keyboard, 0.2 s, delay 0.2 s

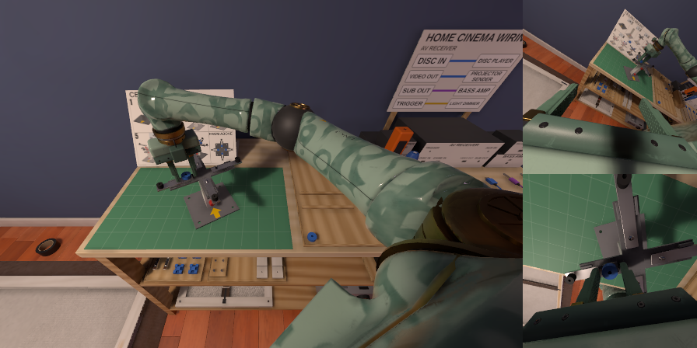R -215 373 405, 0 100 0, 87 0 49, 37. L -421 218 -149, 1 49 87, 93 -32 17, 110. Base. Head -40 43. Camera 535, 0 68 74, 100 0 0

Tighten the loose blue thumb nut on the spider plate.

R> q8 x37
